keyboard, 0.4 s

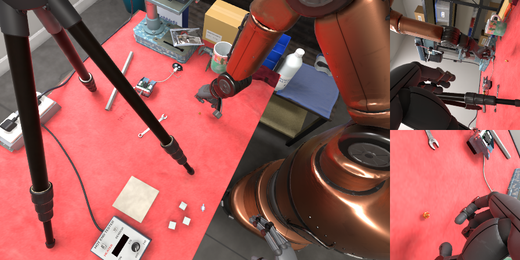R 90 635 388, 26 97 0, -81 22 55, 18, tips 14 18 90, 14 61 91, 5 36 62, -8 34 56. L 172 501 -41, -52 74 44, -2 50 -86, 81, tips 13 10 103, 18 -89 104, 3 -89 105, -11 -90 102. Camera 1466, 6 91 41, 100 -6 0

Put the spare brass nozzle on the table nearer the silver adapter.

R> a24 f20 e1 j12 L> d1 f7 w40 k4 e9 j8
